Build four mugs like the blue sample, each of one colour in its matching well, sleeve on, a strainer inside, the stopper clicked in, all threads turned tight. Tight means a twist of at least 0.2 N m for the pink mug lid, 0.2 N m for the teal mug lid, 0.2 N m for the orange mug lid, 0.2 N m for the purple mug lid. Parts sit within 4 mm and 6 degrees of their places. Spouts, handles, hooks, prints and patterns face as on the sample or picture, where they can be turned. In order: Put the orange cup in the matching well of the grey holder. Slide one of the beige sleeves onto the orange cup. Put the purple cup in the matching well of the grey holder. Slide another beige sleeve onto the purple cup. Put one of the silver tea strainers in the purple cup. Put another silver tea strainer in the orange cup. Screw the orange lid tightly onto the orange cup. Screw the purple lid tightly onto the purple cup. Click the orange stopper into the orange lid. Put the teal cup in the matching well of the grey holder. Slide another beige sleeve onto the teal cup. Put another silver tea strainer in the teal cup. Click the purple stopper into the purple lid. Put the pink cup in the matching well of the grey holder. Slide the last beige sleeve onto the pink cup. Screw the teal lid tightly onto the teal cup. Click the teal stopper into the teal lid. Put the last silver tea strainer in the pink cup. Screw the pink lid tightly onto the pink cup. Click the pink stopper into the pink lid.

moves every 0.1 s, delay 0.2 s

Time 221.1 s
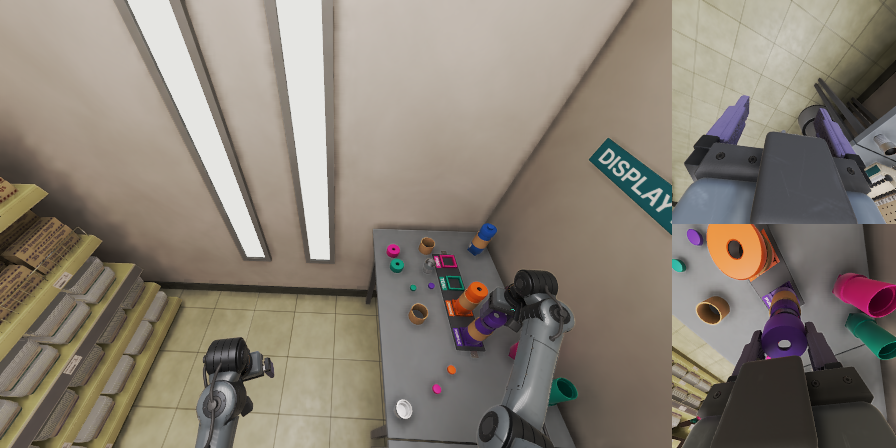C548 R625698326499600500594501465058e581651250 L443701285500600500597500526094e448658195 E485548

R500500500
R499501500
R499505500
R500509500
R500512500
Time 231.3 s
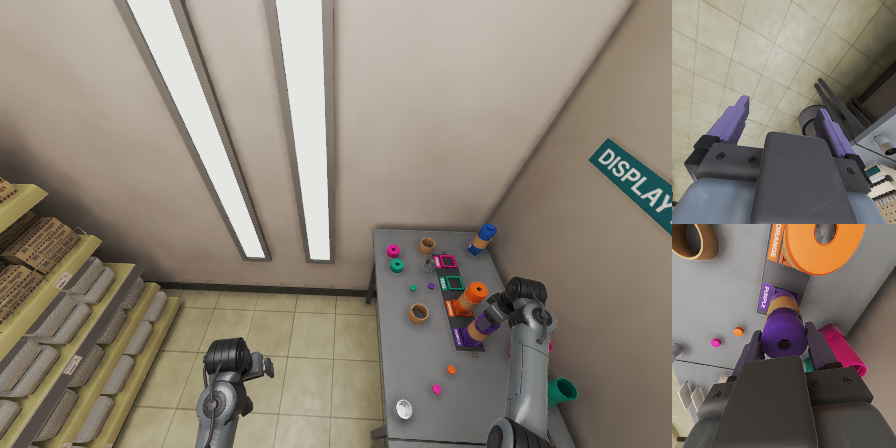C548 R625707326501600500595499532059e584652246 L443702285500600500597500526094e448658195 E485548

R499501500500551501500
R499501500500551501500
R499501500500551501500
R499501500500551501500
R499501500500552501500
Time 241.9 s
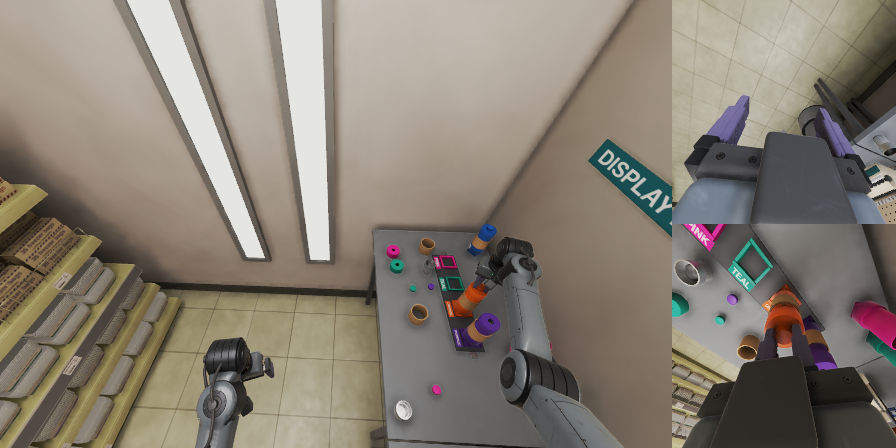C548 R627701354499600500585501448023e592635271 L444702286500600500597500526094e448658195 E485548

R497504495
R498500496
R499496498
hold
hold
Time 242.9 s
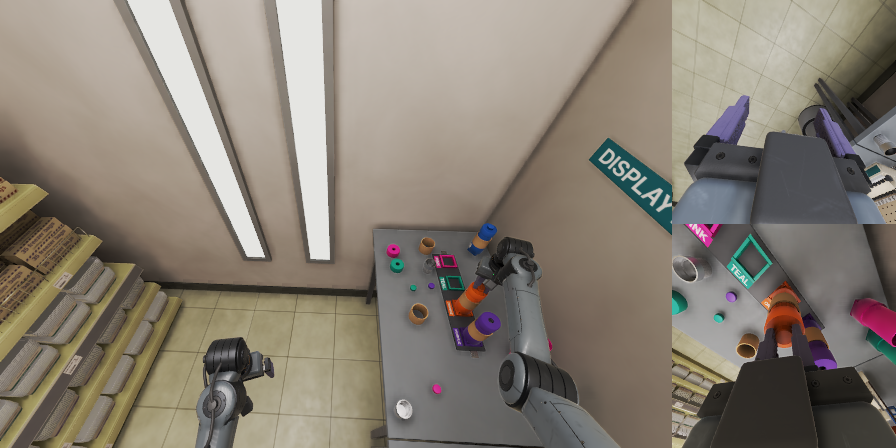C549 R626700350499600500585501447023e590635267 L442701284500600500597500525094e445658194 E485548

hold
hold
hold
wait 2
R500501500
hold
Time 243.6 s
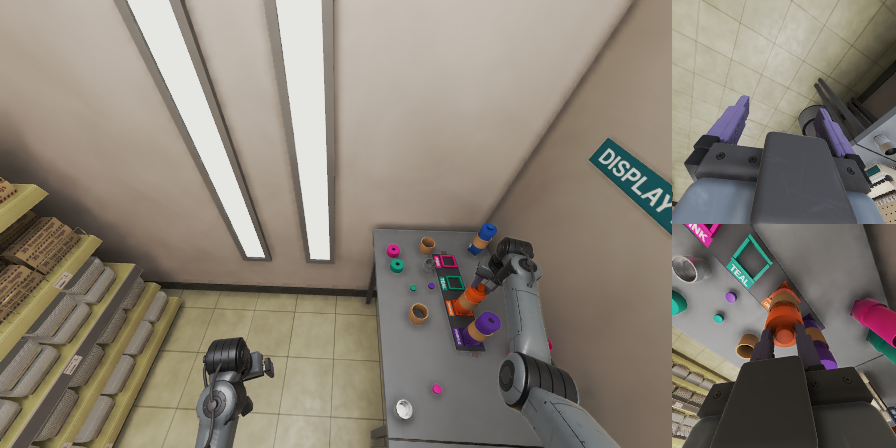C549 R626700350499600500585501447040e590635267 L442701284500600500597500525094e445658194 E485548

R501499500
R501492498500503500500
R503485495500506500527
R508485484500508500500
R514487472500510500500
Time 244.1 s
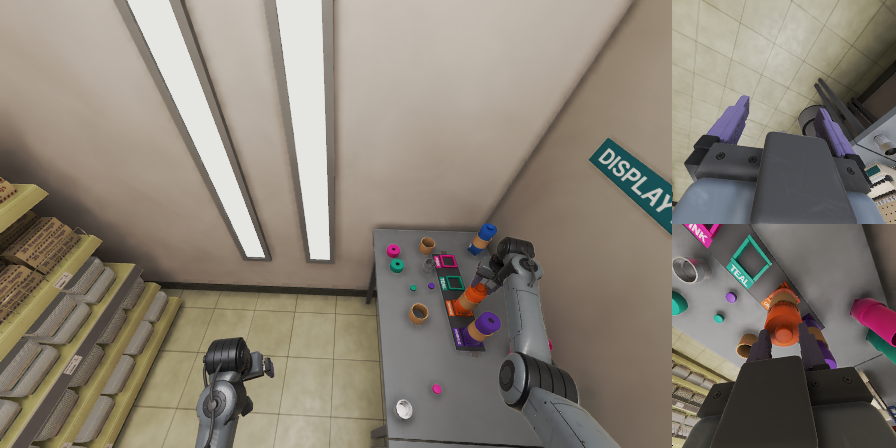C549 R626699349499600500584501445040e590636267 L442701284500600500597500525094e445658194 E485548

R519494461499512500500
R522500455499513500500
R524504452500513500500
R524506451500513500500
R524507452499514500500
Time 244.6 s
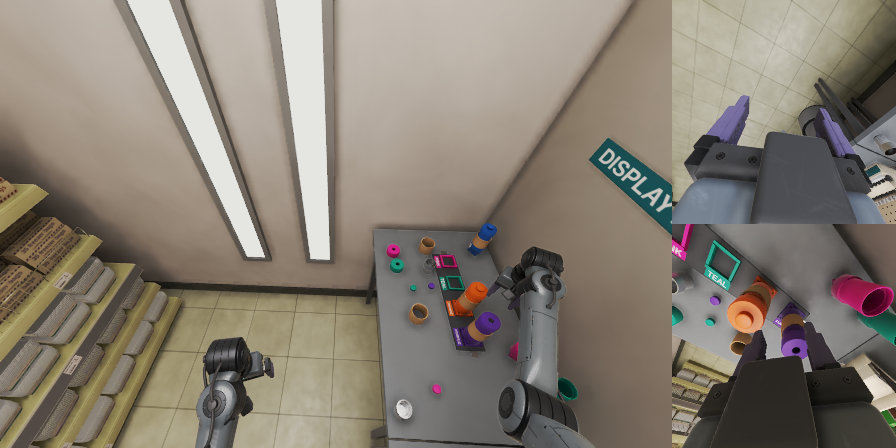C549 R634693333499600500571500429063e589644255 L442701284500600500597500525094e445658194 E485548

R524507452499514500500
R524507452500513500500
R524507452500513499500
R524507453499513499500
R524507453499513500500
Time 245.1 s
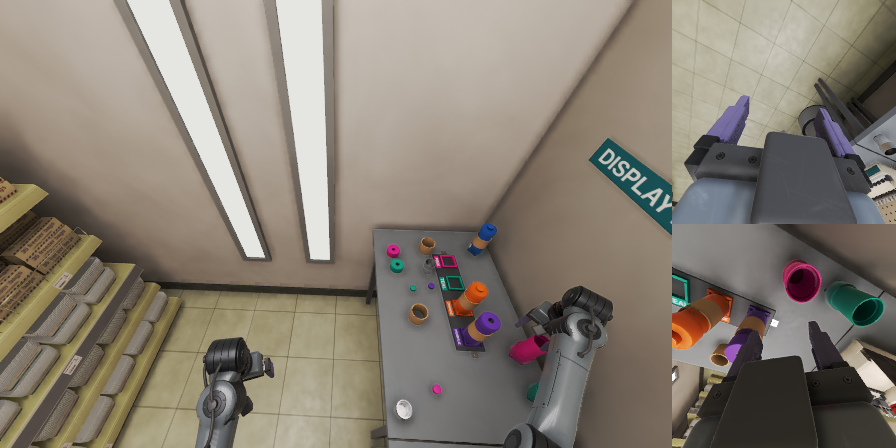C548 R648697310499600500551501414067e590652242 L443701285500600500597500526094e448658195 E485548

R523508455500513500500
R520510460500512500500
R514511473500509500500
R507511485499507500500
R502507494
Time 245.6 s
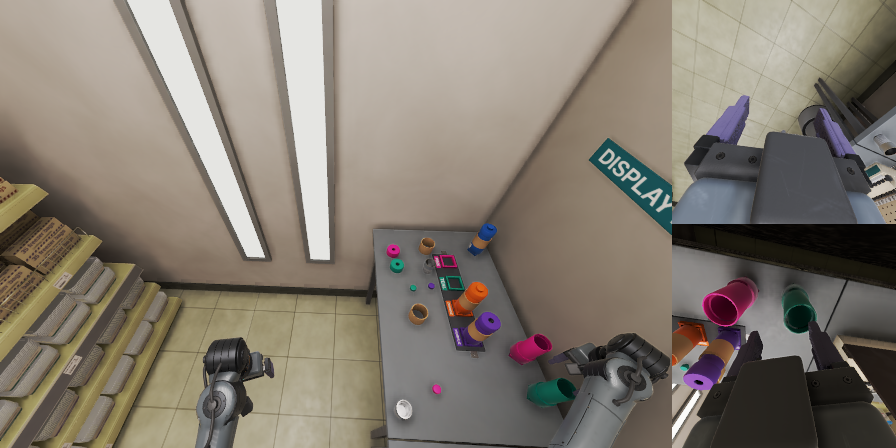C548 R661702285499600500529501404067e589655231 L443701285500600500597500526094e448658195 E485548

R501503498
hold
hold
R499506500
R499513500
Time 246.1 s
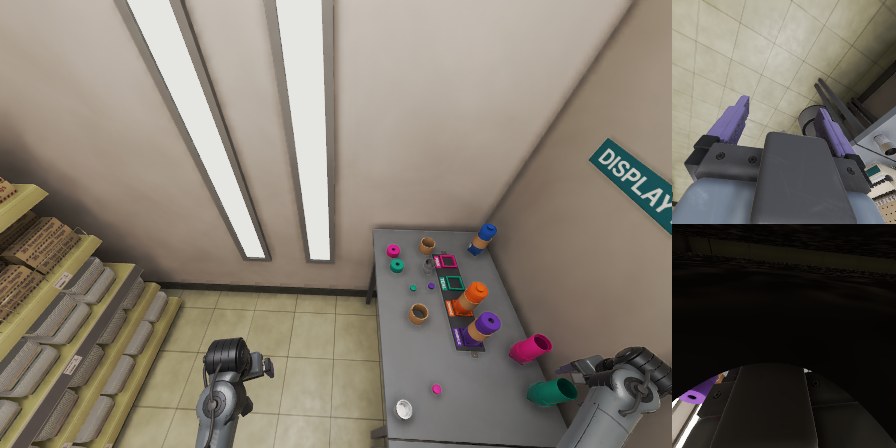C549 R662704277499600500522500402067e587655227 L442701284500600500597500525094e445658194 E485548

R499520500
R500524500
R500521500
R500515500
R500507500
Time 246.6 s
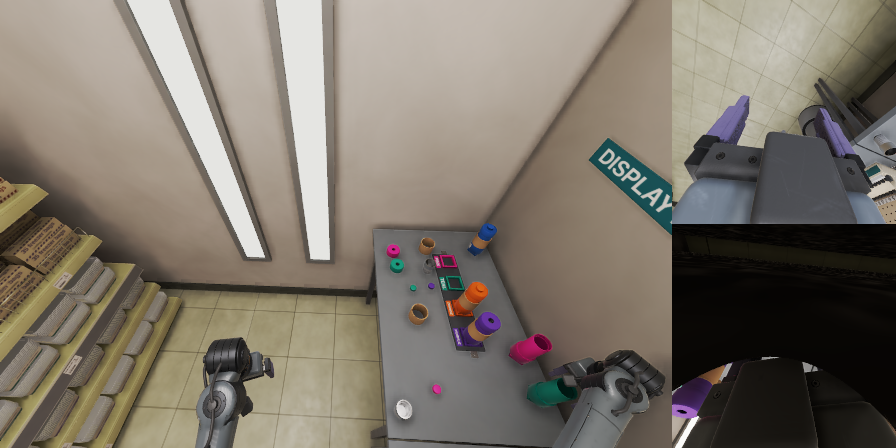C549 R661713277499600499522500402067e586655227 L442701284500600500597500525094e445658194 E485548

R500502500
hold
R500500500500500500481
hold
hold
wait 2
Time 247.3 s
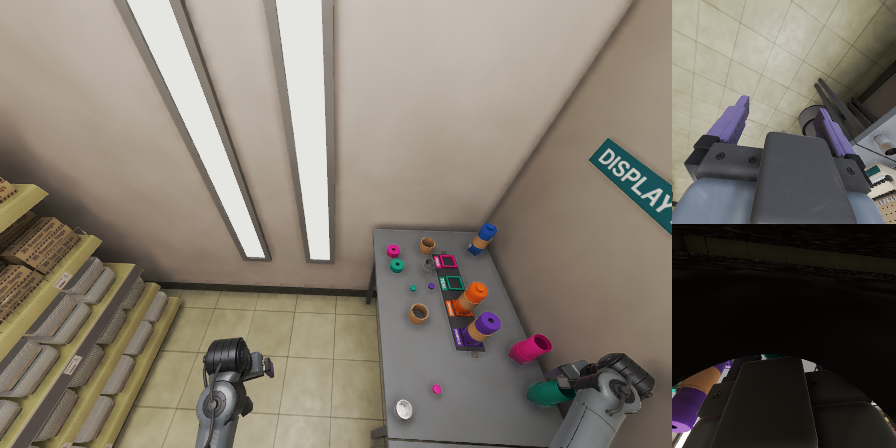C549 R661717277499600500522500402067e586655228 L442701284500600500597500525094e445658194 E485548

hold
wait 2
R498492502500499500505
R493483504500498500500
R481478510501497500500
R469476516500496500500
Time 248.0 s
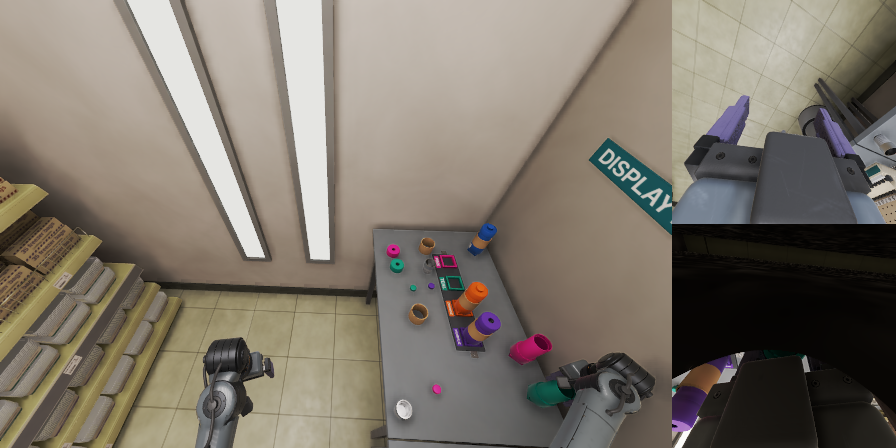C548 R662716281499600500524500403052e588655231 L443702285500600500597500526094e448658195 E485548

R459477520500496500500
R456479522500496500500e481504496
R455480523500495500500e482503498
R455479523500495501500e487502498
R455479523500495501500e490501498
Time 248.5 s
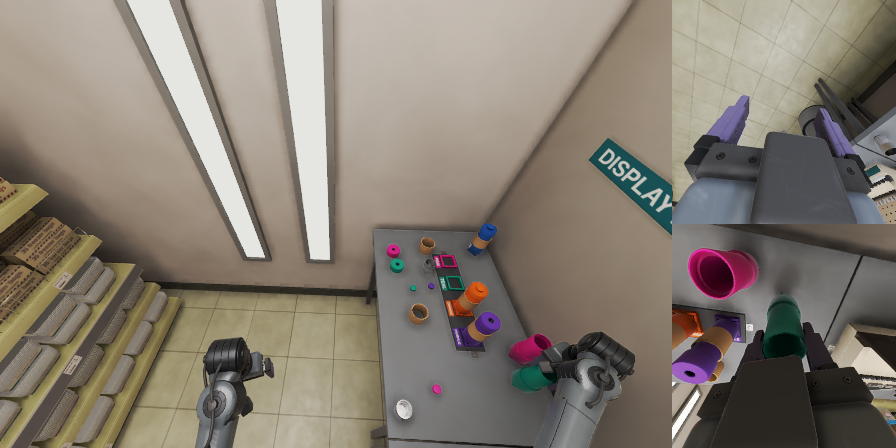C549 R644703286500600500529500404052e578657224 L442701284500600500597500525094e445658194 E485548

R455479523500495500500
R455479523500496500500
R455480523500496501500
R457481522500495501500
R462485520500496500500
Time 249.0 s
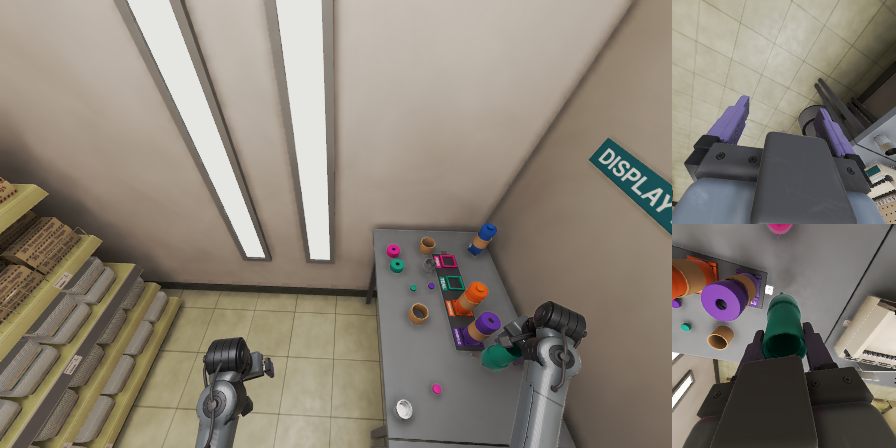C549 R619692298500600500538500407052e573658223 L442701284500600500597500525094e445658194 E485548

R472493515500497500500
R483501509501497501500
R492503504
hold
R500500501
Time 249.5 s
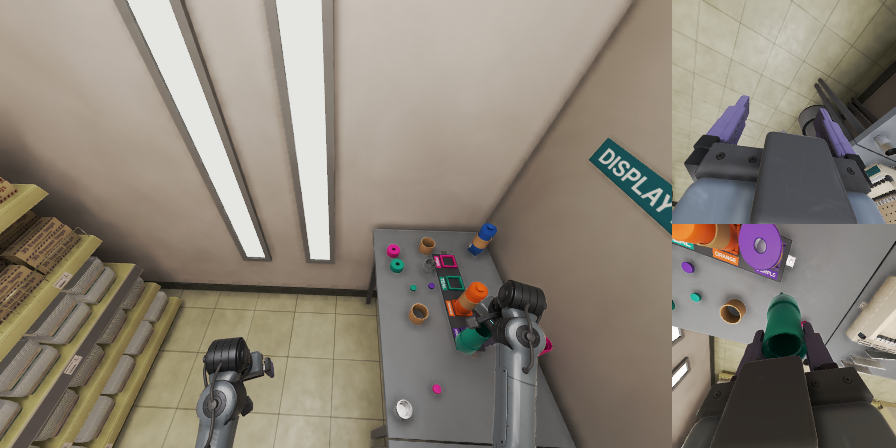C549 R601686308500600500544500410052e571657226 L442701284500600500597500525094e445658194 E485548

hold
hold
hold
B503497503
B511488513
B522476525
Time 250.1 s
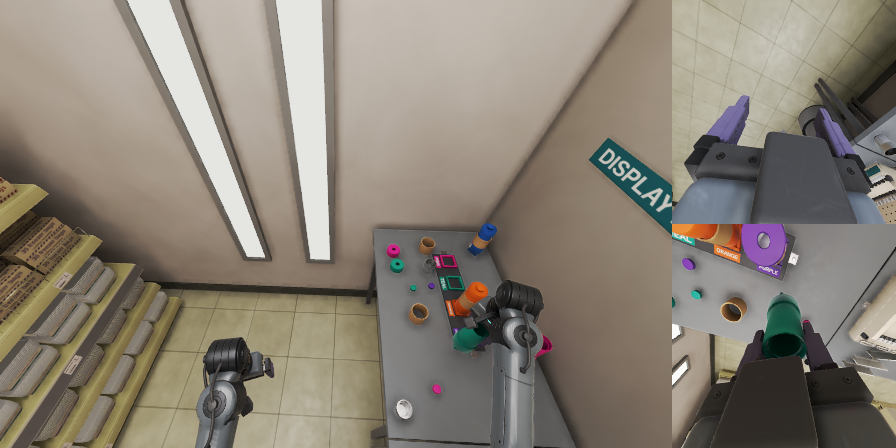C549 R600687308499600500545501411052e571657226 L442701284500600500597500525094e445658194 E485548

B531467534
B535464537
B532467535
B525474528
B514486516
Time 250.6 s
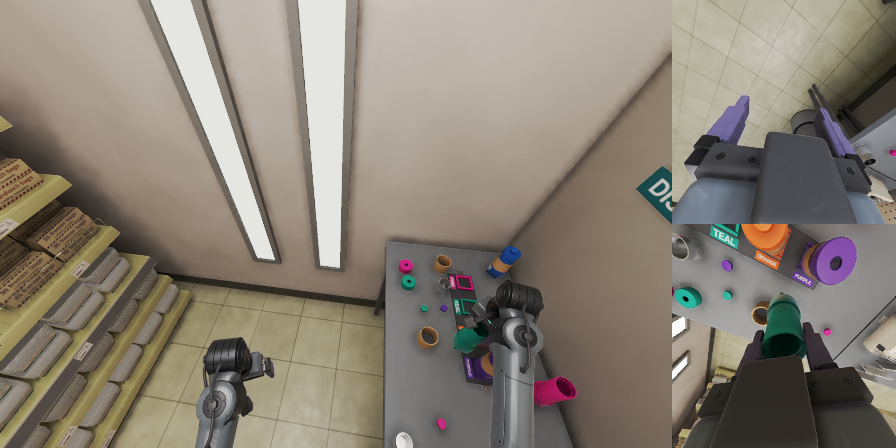C548 R601686314499600500546501411052e571657228 L443701288500600500597500525094e445657196 E485548

hold
hold
hold
hold
hold
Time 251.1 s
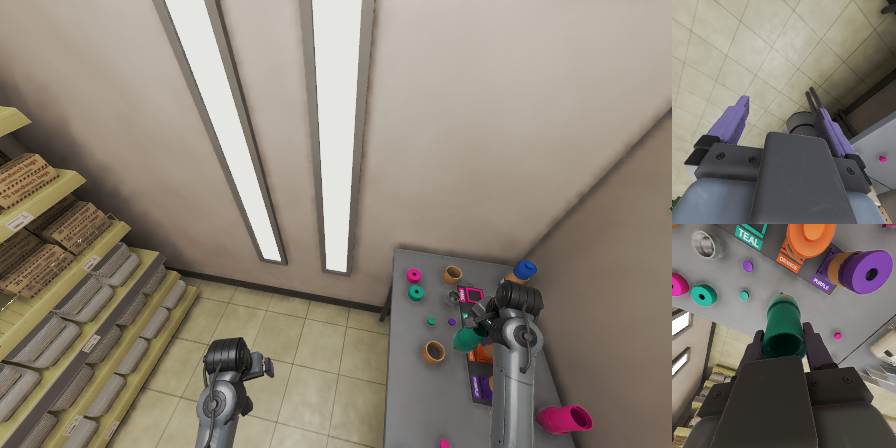C548 R602684308499600500545501411052e573654226 L443698283500600500597500525094e447655193 E485548

hold
R500497501500495499500
R501494503501488498500
R502492506503481496500
R502491509504475494500
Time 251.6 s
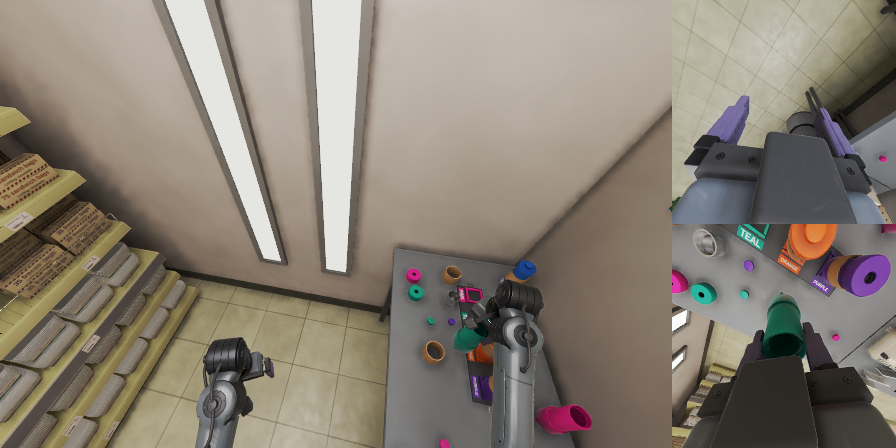C548 R602683308500600501550500413052e573654226 L443698283500600500597500525094e447655193 E485548

R502495514505470494500
R502499520506468495500
R502503523506467497500
R503507524506466498500
R504508525505465499500
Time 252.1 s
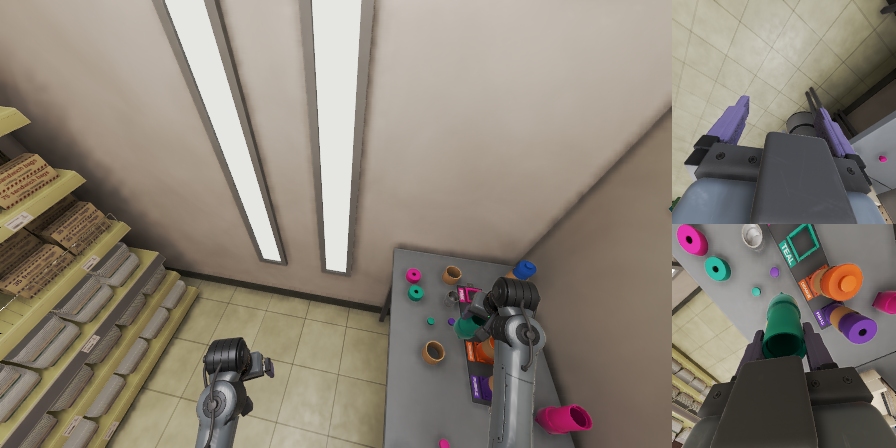C548 R603680316507599512587500451052e572654228 L443698283500600500597500525094e447655193 E485548

R505508524503465499500
R508509523501464499500
R510510521500464499500
R512510519500464500500
R514510517500464500500
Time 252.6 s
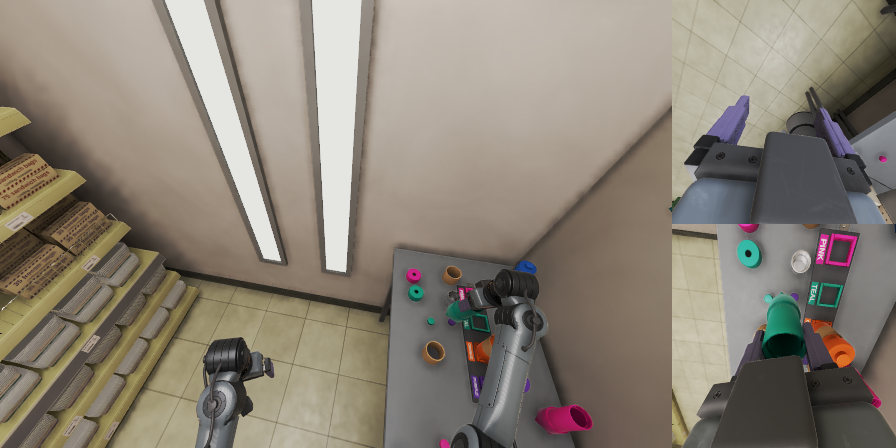C548 R606686329497598519599500517052e566651240 L443698283500600500597500525094e447655193 E485548

R517510514501464500500
R519510511501464500500
R521510507500464500500
R523509505500464500500
R524509502500464499500
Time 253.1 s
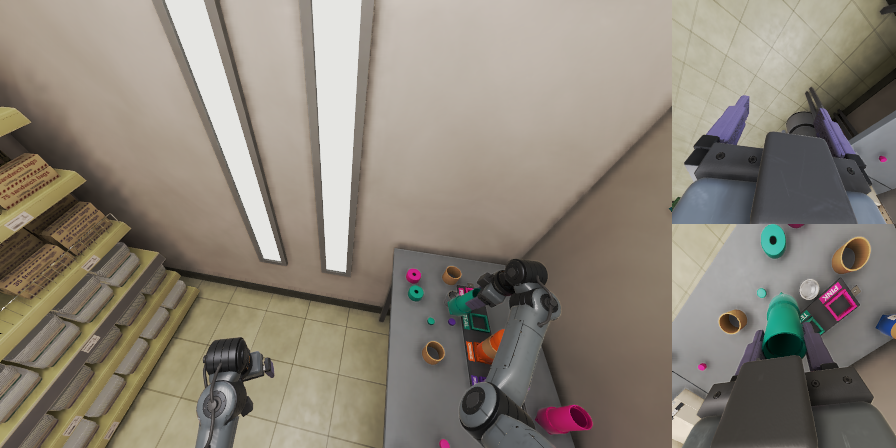C548 R615692337485598513565500576052e574644256 L443698283500600500597500525094e447655193 E485548

R524509500500464498500
R524509498500465497500
R525508497500466495500
R524509496501467493500
R521510496502468493500
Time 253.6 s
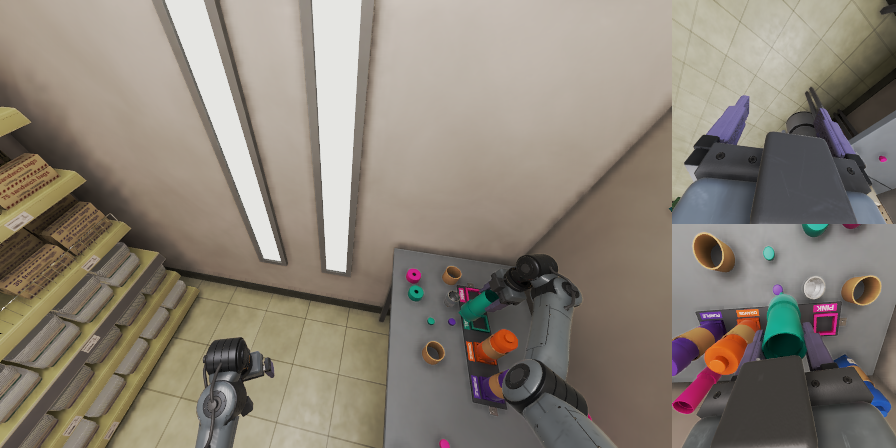C548 R628697337484599500502500600052e594634264 L443698283500600500597500525094e447655193 E485548

R517511497502470493500
R513511498503473493500
R508509499503480495500
R504507499502487497500
hold
